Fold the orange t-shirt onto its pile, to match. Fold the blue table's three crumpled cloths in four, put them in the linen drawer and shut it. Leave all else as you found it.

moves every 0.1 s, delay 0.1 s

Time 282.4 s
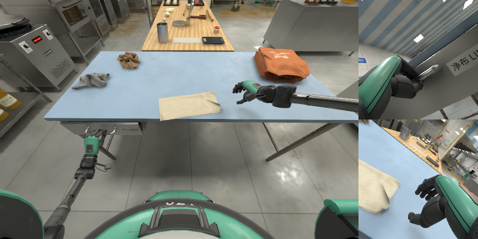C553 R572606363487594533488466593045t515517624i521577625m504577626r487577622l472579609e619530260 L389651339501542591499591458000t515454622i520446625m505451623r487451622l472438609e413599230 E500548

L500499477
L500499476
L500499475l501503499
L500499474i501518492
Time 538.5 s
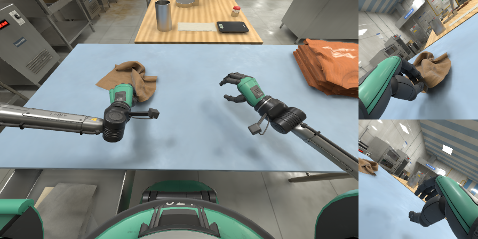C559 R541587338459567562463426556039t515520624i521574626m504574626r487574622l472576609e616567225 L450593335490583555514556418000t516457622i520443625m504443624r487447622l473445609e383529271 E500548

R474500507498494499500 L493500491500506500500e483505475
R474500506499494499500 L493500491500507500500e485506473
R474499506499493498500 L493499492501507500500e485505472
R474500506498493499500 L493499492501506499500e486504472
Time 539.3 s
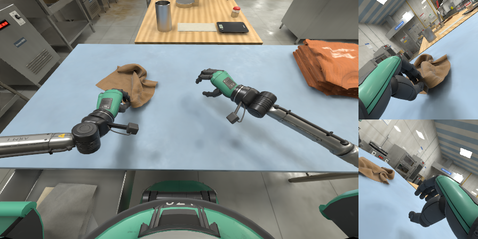C559 R519588343452572551450430552040t515519624i521574626m504574626r487574622l472576609e613566247 L444593328500582557499557418000t516457622i520443625m504444624r487447622l473445609e372533248 E500548

R480501505499495499500 L494499494501505500500e494504474
R482502504499495499500 L494500495501505500500
R484501503499496499500 L495499496501504499500
R486501502499497499500 L495499496500503499500
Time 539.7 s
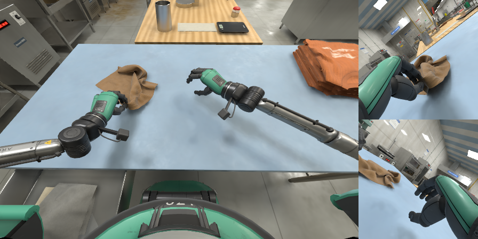C559 R511589345450573546446432549040t515519624i521574626m504574626r487574622l472576609e611564255 L442593326504581558494558419000t516457622i520442625m504444624r487447622l473445609e370534239 E500548

R487501502499497499500 L496499496500503500500
R490500502 L497499497
R493500502499498500500 L498500498501502500500
hold
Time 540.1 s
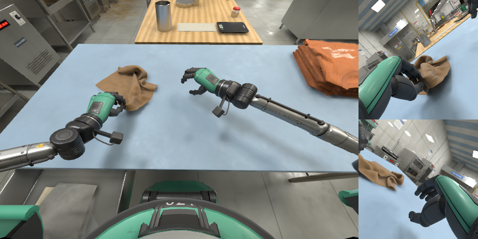C559 R507590345449574544444433548040t515519624i521574626m504574626r487574622l472576609e609563259 L440593325506581558491559419000t516457622i520442625m504444624r487447622l473445609e369534234 E500548

L499500500
R500500499
hold
R499500500
R497500501500500499500
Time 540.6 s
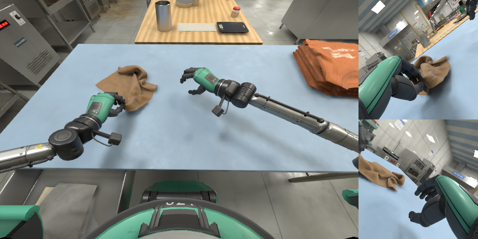C559 R506590345449574543443433548040t515519624i521574626m504574626r487574622l472576609e609562260 L440593325507581558491559420000t516457622i520442625m504444624r487447622l473445609e369534234 E500548

R494499503
R490499504499499498500
R487499505498499497500
R485499507498499497500
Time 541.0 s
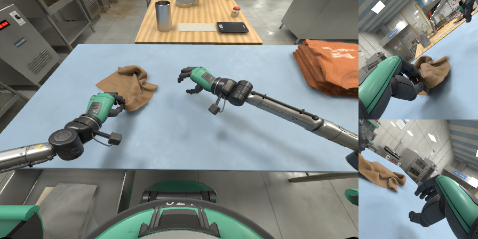C559 R503590347451576542441436549040t515519624i521574626m504574626r487574622l472576609e606563263 L440593325507581558491559420000t516457622i520442625m504444624r487447622l473445609e369534234 E500548

R483499508498499497500
R481499509497498497500
R479499510497498496500t500501500i500499500
R478499511497498496500
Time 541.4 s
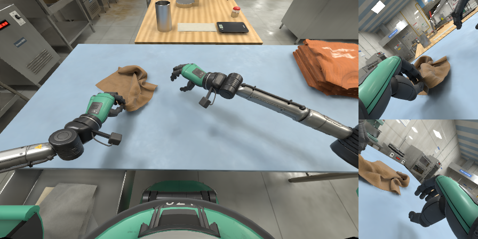C559 R495590351453580537437440550039t515520624i521574626m504574626r487574622l472576609e600562272 L440593325507581558491559420000t516457622i520442625m504444624r487447622l473445609e369534234 E500548

R477500511497498496500r500499500l500499500
R477500511497498495500
R477499512497498495500m500499500
R476499512496499496500
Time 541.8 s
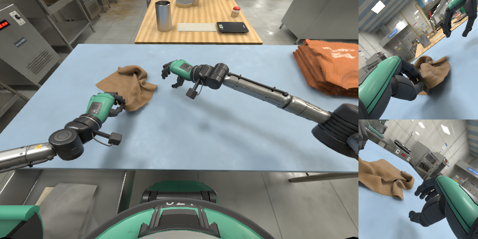C559 R485590356458585532431447550038t515520624i521573626m504574626r487574622l472576609e592559281 L440593325507581558491559420000t516457622i520442625m504444624r487447622l473445609e369534234 E500548

R476500512496499496500
R477500512497498495500
R478501512497498495500
R479503511497498495500e475489515
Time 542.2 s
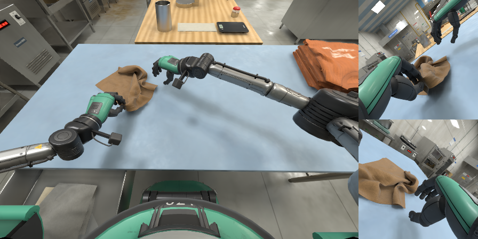C559 R475591361463589526427455551038t515520624i521573626m504573626r487573622l472576609e580556289 L440593325507581558491559420000t516457622i520442625m504444624r487447622l473445609e369534234 E500548

R480505510498498496500e475490513
R482505510498498496500e476494511
R484507509498498496500e476497508
R486507508498499497500e479498506
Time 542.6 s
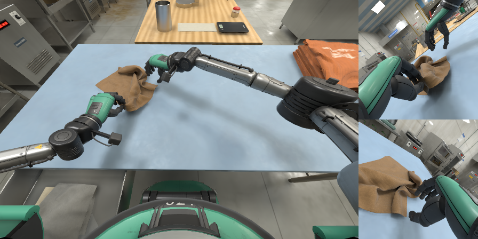C559 R468594365468592521423462551038t515520624i521573626m504573626r487573622l472576609e570553294 L440593324507581558491559420000t516457622i520442625m504444624r487447622l473445609e369534233 E500548

R488504507498499497500
R491505505
R493503503500499499500
R497502501500500499500
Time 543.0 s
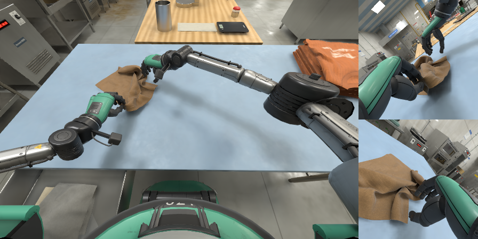C559 R464596367471594519421465550038t515520624i521573626m504573626r487573622l472576609e564552295 L440593325507581558491559420000t516457622i520442625m504444624r487447622l473445609e369534234 E500548

hold
hold
hold
R500501500
R500503501
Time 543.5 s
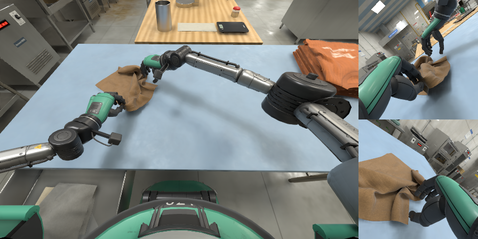C559 R463596367471594519421466550038t515520624i521573626m504573626r487573622l472576609e563552295 L440593325507581558491559420000t516457622i520442625m504444624r487447622l473445609e369534234 E500548

R500505500
R500506500
R501507499
R501507499
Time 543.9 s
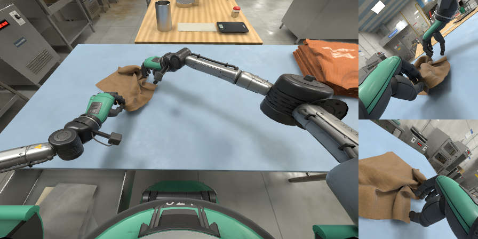C559 R464599367471594519421466550038t515520624i521573626m504573626r487573622l472576609e562554295 L440593325507581558491559420000t516457622i520442625m504444624r487447622l473445609e369534234 E500548

R500506500
R500506500
R500505500
R501504500
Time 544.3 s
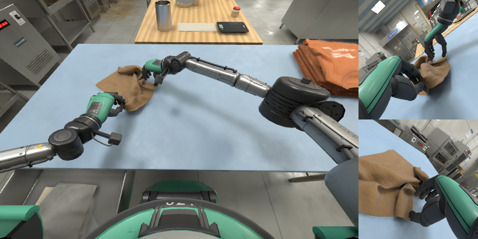C559 R464601367471594519421466550038t515521624i521573626m504573626r487573622l472576609e562555295 L440593325507581558491559420000t516457622i520442625m504444624r487447622l473445609e369534233 E500548

hold
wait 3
R501502501 L499500500
R503502503 L498500500499500500500
R504502503t500498501 L498500500
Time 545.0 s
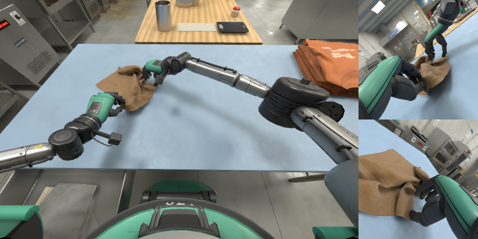C559 R464601368471594519421466550036t515522624i521573626m504573626r487573622l472576609e562555295 L440593325507581558491559420000t516457622i520442625m504444624r487447622l473445609e369534233 E500548

R504502503 L498500500
R505502504t499496501 L497500500500499500500
R506502505t499496500 L497500500
R506503505t498495500 L497501500
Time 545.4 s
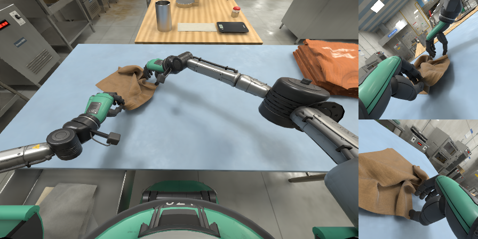C559 R466601369471594519421466550035t516523625i521573626m504573626r487573622l472576609e562555295 L439593324506581558491558419000t516457622i520442625m504444624r487447622l473445609e369534232 E500548

R507503504 L497501500499500500500
R508502504t498495500 L496501500
R508502505t498494500 L496500500499499500500
R508502505 L496501500
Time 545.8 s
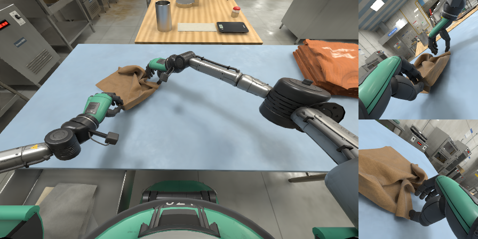C559 R468601371471594519421466550036t516522624i521573626m504573626r487573622l472576609e563555295 L437594324506582557491557418000t516457622i520442625m504444624r487447622l473445609e369534231 E500548

R509503503 L497501500
R510503503499500499500 L496501500499500500500
R510502503t498495501 L496501499
R509502503499501499500 L496501499i500509497
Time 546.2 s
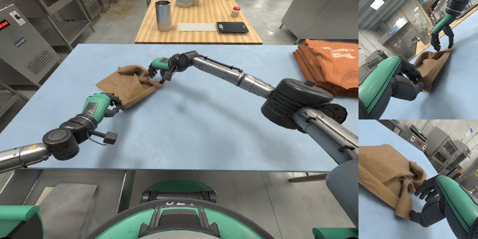C559 R471601372472594518421467551037t516521624i521573626m504573626r487573622l472576609e564555294 L436594324506583556492556418000t516457622i520442625m504444624r487447622l473445609e369534229 E500548

R509502502499501498500 L496501499499499500500
R509502502499501498500 L496501500
R509502502 L497501500
R509502502500501499500 L497501500e499498499
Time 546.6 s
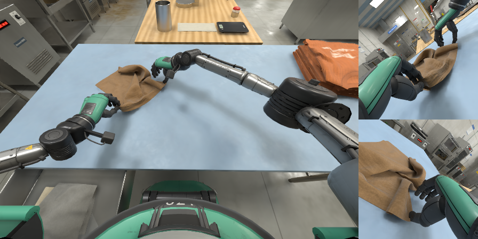C559 R474602373474595517421469552038t515520624i521573626m504573626r487573622l472576609e566555294 L434595324505583555493556417000t516457622i521442625m504444624r487447622l473445609e369534228 E500548

R509502501499501498500 L497500500499500501500e499497499
R508502501 L497500500
R507502501 L497500500
R507502501500501499500t499497501 L497500500500499500500
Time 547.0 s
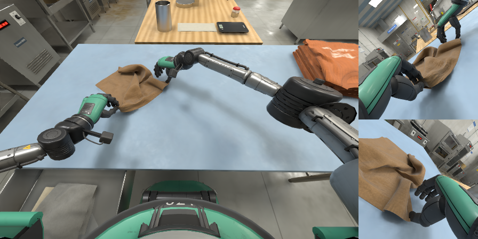C559 R478602374476596516421471553039t514520624i521573626m504573626r487573622l472576609e568554294 L433595324504584555492555417000t516457622i521442625m504444624r487447622l473445609e369533227 E500548

R507503500 L498500500
R506503500499500499500 L499501500
R504503500t500497500e502497501 L499501500499500500500
R503502500 L499500500
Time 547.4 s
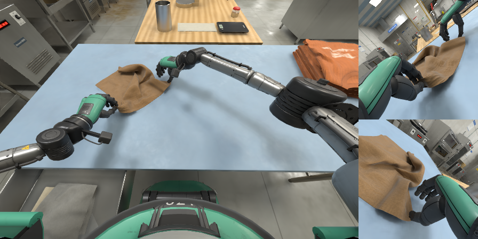C559 R480602374477596516421472554037t514521625i521573626m504573626r487573622l472576609e569554294 L432595324504584555493555417000t516457622i521442625m504444624r487447622l473445609e369533227 E500548

hold
R502502500
hold
Rt500496500
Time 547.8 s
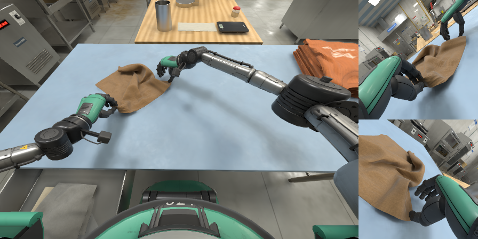C559 R481602374477596516420472554037t515521624i521573626m504573626r487573622l472576609e569553294 L431595324504584554493554416000t516457622i521442625m504444624r487447622l473445609e369533226 E500548

hold
R502502499
R503502497
R505502496500499500500 L500500501
R506502495
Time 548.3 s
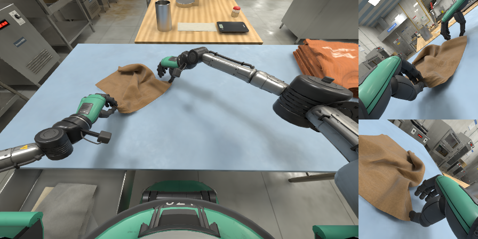C559 R482602373477596516420472554037t515521624i521573626m504573626r487573622l472576609e570553294 L431595324504584554493554416000t516457622i521442625m504444624r487447622l473445609e369533226 E500548

R506502494499498499500
R507502493499498499500 L501500501
R508502492500498500500 L500500501500499500500
R509502491500497500500 L500500502
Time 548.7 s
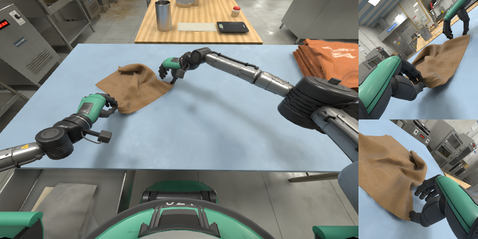C559 R485602370477596515419473552037t515521624i521573626m504573626r487573622l472576609e574553292 L431595324504584554494554416000t516457622i521442625m504444624r487447622l473445609e369533227 E500548

R509502490500497499500
R509502489499497499500 L501499502
R509502488499497500500t501496501
R509502488500496500500 L500500502
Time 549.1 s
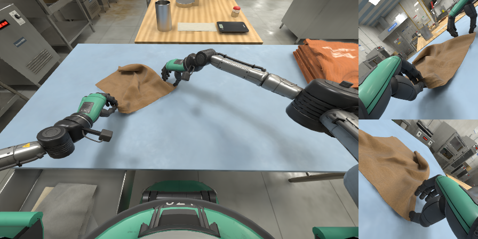C559 R488602366477596514416473548038t515520624i521573626m504573626r487573622l472576609e579554290 L432595325504584554494554416000t516457622i521442625m504444624r487447622l473445609e369533228 E500548

R509503488500496500500 L500500502500499500500
R509503487499497499500
R509503487499497499500 L500500502
R509503487499496500500 L500500502
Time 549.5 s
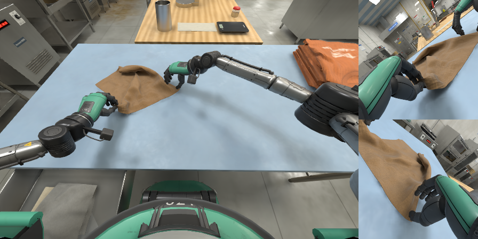C559 R492602361477597513414474544037t515521625i521573626m504573626r487573622l472576609e584554288 L432595326503584554495554416000t516457622i521442625m504444624r487447622l473445609e369534229 E500548

R508503486499496500500 L500500502500499500500
R508503486499497499500
R507503486500497499500 L500500502
R507503487500497500500 L500500502
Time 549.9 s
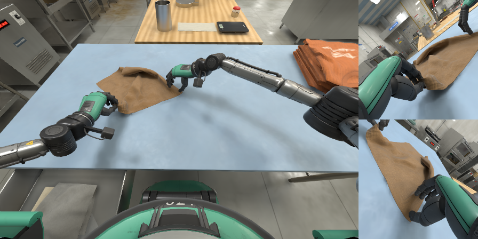C559 R494602355478597511412475540037t515521625i521573626m504573626r487573622l472576609e588554285 L431595326503584554495554416000t516457622i521443625m504444624r487447622l473445609e369534230 E500548

R506503488499497500500t501496500
R506503488499497500500 L501499501
R505503489e508497496 L500499502500499500500
R505503490500498499500
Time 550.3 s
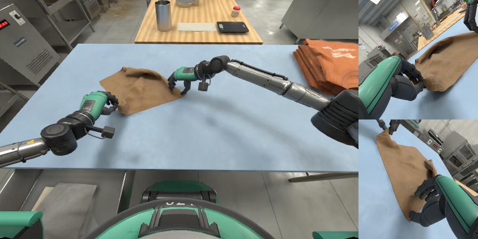C559 R497602350477597510410475537037t515521624i521573626m504573626r487573622l472576609e592554283 L432595327503584554496554416000t516457622i521442625m504444624r487447622l473445609e369534230 E500548

R504503491499498499500 L500500501
R503503492499498500500
R502503494t501495501
R502502495500499500500 L500500501
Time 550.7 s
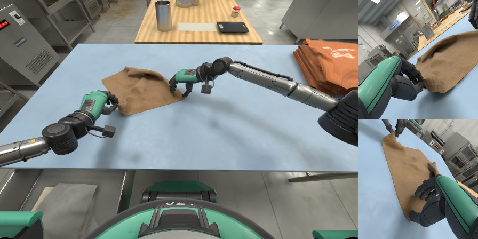C559 R498602348477597509409476535037t515521624i521573626m504573626r487573622l472576609e594553282 L432595327502584554496554416000t516457622i521442625m504444624r487447622l473445609e369534231 E500548

hold
R501503498
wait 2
R500503499499500498500t501496501i500499500
R500504499498500496500t500498501m500499500r500498500l500498500
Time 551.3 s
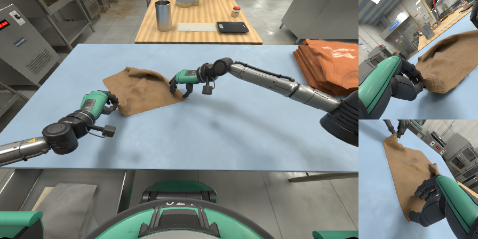C559 R498602347478597509409476534037t515521624i521573626m504573626r487573622l472576609e594553282 L432595327502584554496554416000t516457622i521442625m504444624r487447622l473445609e369534231 E500548

R500504499497500495500t500504499i500497499m500498499r500493500l500493500
R499504500497500494500t501509498i500494499m500496499r500493500l500493500
R499504500497500493500t501507498l500495500
R499503500497500492500t501506499r500498500
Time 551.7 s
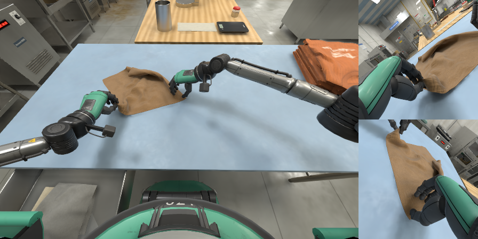C559 R498603347487599505407486535025t515528623i521568625m504569625r487566622l472569609e591551285 L432595327502584554496554416000t516457622i521442625m504444624r487447622l473445609e369534231 E500548

R499503500498500492500i500498500m500498500r500498500l500498500
R499502500498500493500t500501501
R499502500498500494500t500498501i499500500r501500500l501500500
R500502500498500495500t500495501i500503500m500501500r500503500l501503500
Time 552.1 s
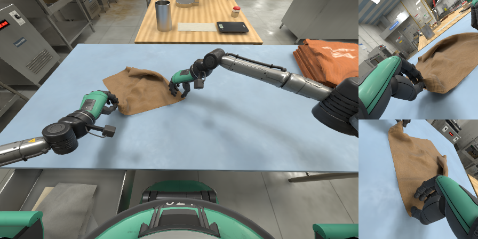C559 R498604347498600501406497535021t516531623i521566625m504567625r487565622l472567609e588549288 L432595327502584554496554416000t516457622i521442625m504444624r487447622l473445609e369534231 E500548

Rt500493502i500504501m500502501r500505500l500505500
Rt499493502
Rt499493502m500503501r500503500
Rt500496500i500499500m500501500r500499500l500499500
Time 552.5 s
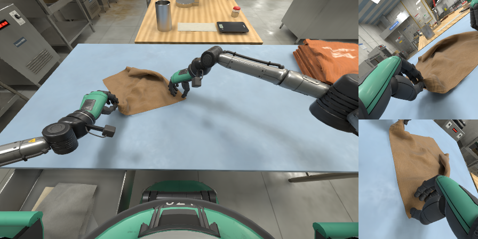C559 R498604347500600500406500535027t515527624i521569625m504569625r487570622l472571609e587548288 L432595327502584554496554416000t516457622i521442625m504444624r487447622l473445609e369534231 E500548

Rt500497500r500499500
Rt500502500m500499500r500494500l500495500
Rt501507499i500497499m500498500l500495500
Rt501513497i500494498m500497499
R500502500t501515496i500493498m500496499
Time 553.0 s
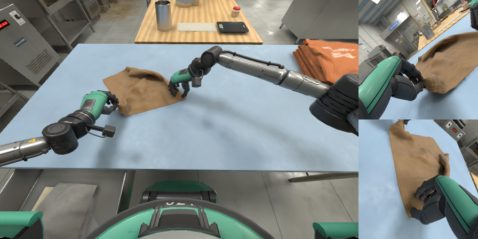C559 R498604347500600500406500535018t516533623i521565624m504567625r487564622l472566609e587548288 L432595327502584554496554416000t516457622i521442625m504444624r487447622l473445609e369534231 E500548

Rt501511497i500494499r500499500l500499500
Rm500497500r500498500l500498500
Rt500504499i500497500r500497500
Ri500497500m500497500l501497500
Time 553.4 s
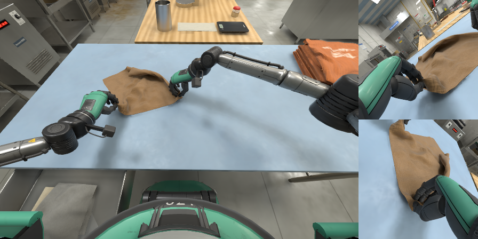C559 R498604347500600500406500535003t516544620i521559623m504563624r487562622l472564609e587549288 L432595327502584554496554416000t516457622i521442625m504444624r487447622l473445609e369534231 E500548

Rt500503500r500498500
Rt500504499i500497499m500497500r500498500l500497500
Ri500496499r500498500
Rt500505499i500495499m500497500r500497500l500498500
hold
Rt500505498l500498500
